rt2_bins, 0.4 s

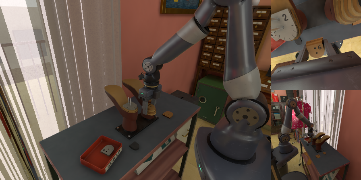R 383 -139 151, 0 0 -100, -55 -83 0, 49. Camera 351 488 570, 14 -88 -45, -98 -17 3

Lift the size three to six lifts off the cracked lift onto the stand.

0 120 128 94 128 128 128 163
